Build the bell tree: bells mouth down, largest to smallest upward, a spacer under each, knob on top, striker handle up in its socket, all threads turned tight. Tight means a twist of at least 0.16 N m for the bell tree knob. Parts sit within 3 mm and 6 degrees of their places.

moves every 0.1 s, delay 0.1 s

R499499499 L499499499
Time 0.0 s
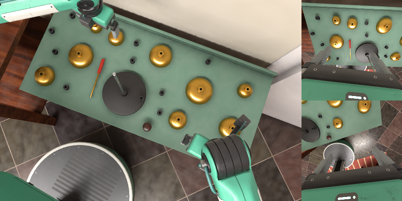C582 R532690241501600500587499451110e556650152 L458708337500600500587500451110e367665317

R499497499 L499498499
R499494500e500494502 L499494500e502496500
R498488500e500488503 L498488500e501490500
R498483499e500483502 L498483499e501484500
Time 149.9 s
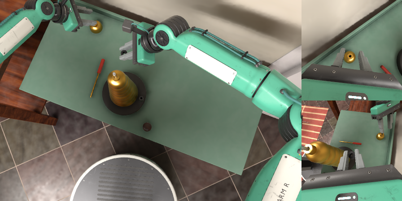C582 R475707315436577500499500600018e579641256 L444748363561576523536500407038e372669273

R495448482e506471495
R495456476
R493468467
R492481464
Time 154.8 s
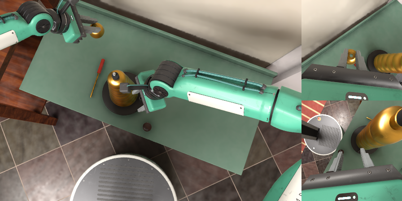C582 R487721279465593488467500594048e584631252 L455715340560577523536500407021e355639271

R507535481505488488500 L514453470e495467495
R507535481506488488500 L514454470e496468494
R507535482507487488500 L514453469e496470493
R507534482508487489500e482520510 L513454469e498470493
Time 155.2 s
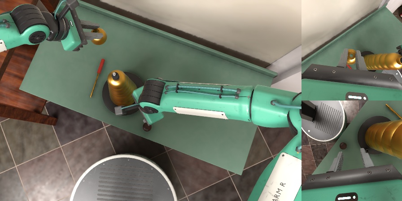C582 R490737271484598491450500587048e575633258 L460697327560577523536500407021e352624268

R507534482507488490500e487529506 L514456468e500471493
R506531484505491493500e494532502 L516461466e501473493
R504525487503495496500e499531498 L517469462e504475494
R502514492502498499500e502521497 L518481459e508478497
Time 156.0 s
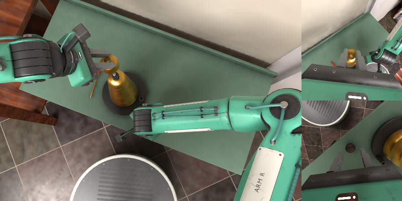C582 R493755263500600500435500576048e570648260 L473674298560577523536500407021e354602263

L502500494
L500499498
hold
L500500499
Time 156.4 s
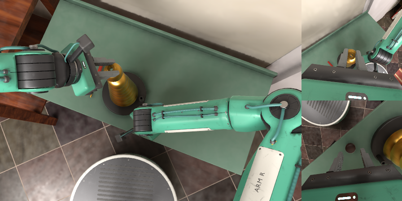C582 R493755263500600500435500576048e570648260 L474675295560576523536500407021e355601264

L501505499
L501511498
L501514498
L500515499
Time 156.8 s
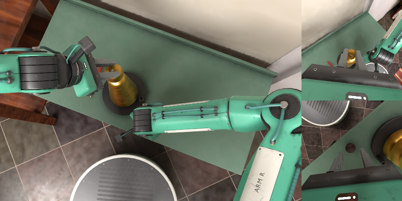C582 R493755263500600500435500576048e570648260 L475678294560576523536500407021e356602264

L500513499
L500510498
L500507498e504502503
L500505498
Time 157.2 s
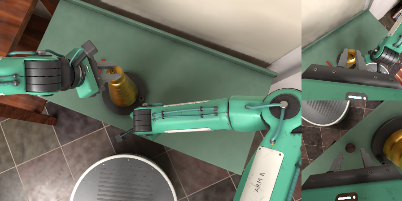C582 R493755263500600500435500576048e570648260 L474684294560576523536500407021e357606266

hold
R500500499
L500499499
hold
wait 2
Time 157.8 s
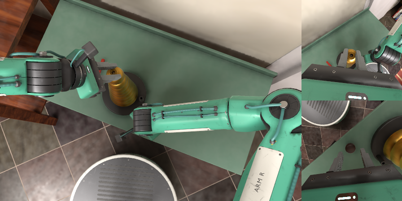C582 R493755263500600500435500576048e570648260 L474685294560576523536500407021e357606266

R501509498 L500506499
R502519497 L500513499
R502524497 L500514499
R501521499e499522496 L500509499
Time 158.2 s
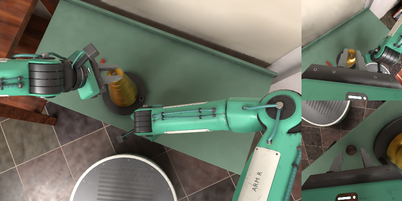C582 R494760262500600500435500576048e570651260 L474688295560576523536500407021e357608267

R500519498e503526493 L500504498
R501515498e502521494
R501508498e500511497
R500502500e498503500
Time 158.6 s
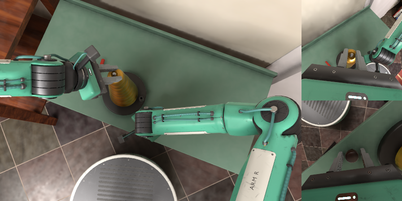C582 R494768262500600500435500576048e570660257 L474690294560576523536500407021e357610268

Re499501500
hold
R500499499500500499460 L501500499500500500517
R500499499500500499460
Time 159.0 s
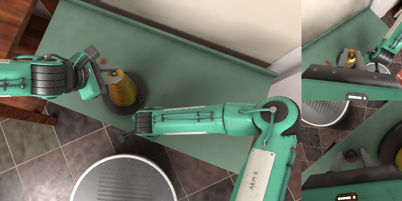C582 R494768262500600500435500576048e570660257 L474690295560576523536500407022e357610268

R500499499500500500460 L500499498
hold
hold
hold
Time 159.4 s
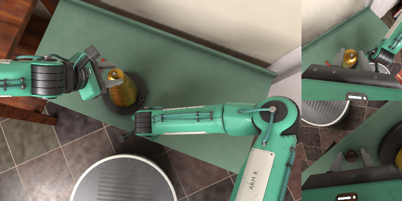C582 R494768262500600500435500576047e570660257 L475690294560576523536500407038e358610268

R500499499500500500464
hold
R500498499 L499499498
R500490499 L491497495
R500479500 L481495492
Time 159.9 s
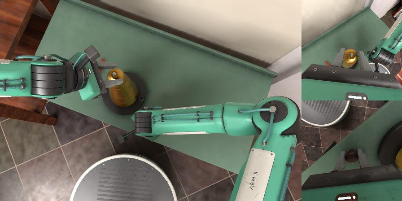C582 R494767262500600500435500576032e570660257 L474690294560576523536500407038e357610268

R498465502500496500500 L470498487e473497483
R496455504500491500500 L463506485500499500500
R494450506500483500500 L464523486500493500500
R493449509500475500500 L468538489500487500500
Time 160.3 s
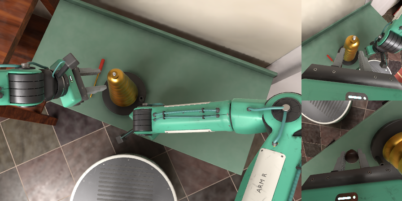C582 R493752263500600500428500570032e572652258 L461691290560576524537500407038e347610261

R492449511500470500500e496458505 L471546491500484500500
R492448512500469500500e495459503 L471546492500483500500
R491448511500469500500e495462501 L471546490500482500500
R492447511500469500500e496465499 L471546489501482500500
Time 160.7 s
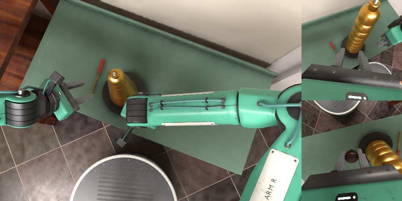C582 R489731268500600501406500534032e571635260 L448710286553576537558499418038e335630257

R492449511499469500500e499468497 L471545490501483501500
R493449511499469500500e499471496 L474540492500484500500
R492449511500470500500e499475496 L480531493500489500500
R492448512500469501500e499476495 L486522494
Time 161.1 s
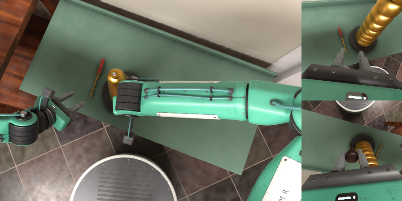C582 R486709273500600500401500489032e571620259 L437729283543577548575499434038e329648250

R493449511500469500500e499477495 L493511496500498501500
R493449511500470500500e497481496
R490450515500470500500e493484499
R487456519500470500500e488488502
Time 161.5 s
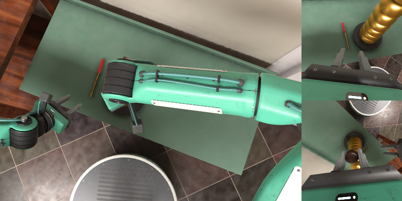C582 R482688278500600500415500448032e570610256 L434733281541577549577500437038e327652247

R482469525500475500500e481494507
R479481530500482500500e475501511
R480494528500490500500e475506512
R485501522e481506509
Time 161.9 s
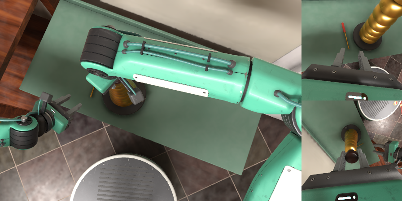C582 R474676290501600500436500423032e563607259 L434733282541577549577500437038e327652248

R493502511 L501499499
R499500503
hold
hold
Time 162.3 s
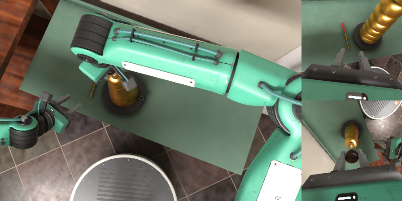C582 R471677294501600500437500422032e557608261 L434733282541577549577500437038e327652248

hold
hold
L501500500
hold
hold
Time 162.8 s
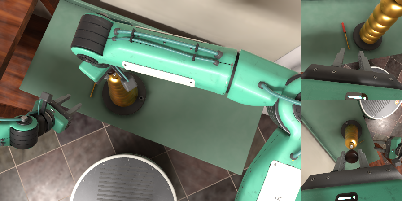C582 R471677294500600500437500422032e557608261 L434733282541577549577500437038e327653248

hold
R503505499
R503510498
R503513498
R502512499
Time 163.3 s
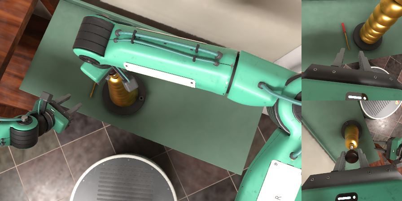C582 R472679294500600500437500422032e558610261 L434733282541577549577500437038e328653248

R502510499
R501507498
R501505498
R501504499
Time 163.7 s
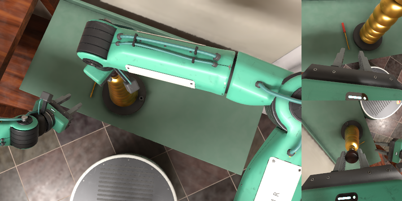C582 R472684294500600500437500422032e558612262 L434733282541577549577500437038e328653248

R501503499
hold
hold
hold
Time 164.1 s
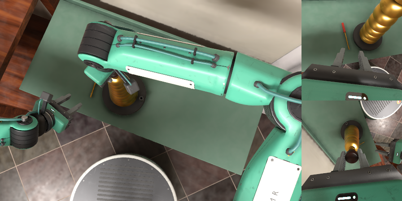C582 R472685294500600500437500422032e558613262 L434733282541577549577500437038e327653248

R501501499
R502502499501504501500e500499500
R502502499501522501500
R502501499500543500500e498494499
R502501499500554500500
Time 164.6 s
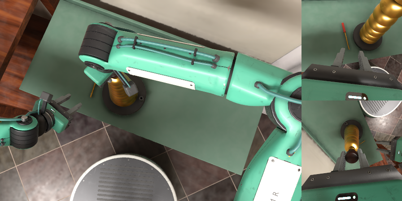C582 R472686294499600501428500430032e558612262 L434733282541577549577500437038e328652248

R502501499500556500500e496490498
R502501499500556500500
R502501499500556500500e495489498
R502501499500557500500
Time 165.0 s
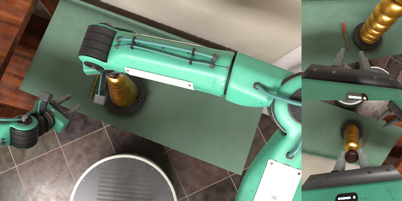C582 R472686294500600501400500502032e557608261 L434733282541577549577500437038e328653248

R502501499500556500500e494488498
R503501499500556500500
R503500499500557500500e494487497
R503500499500556500500
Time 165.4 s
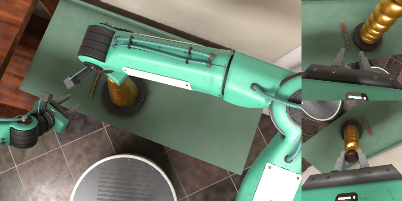C582 R472686294500600501433499574032e555603260 L434733282541577549577500437038e328653248

R502500499500556501500e492487497
R503500499500556501500
R503500499500556500500e490485496
R503500499499557500500e488484496
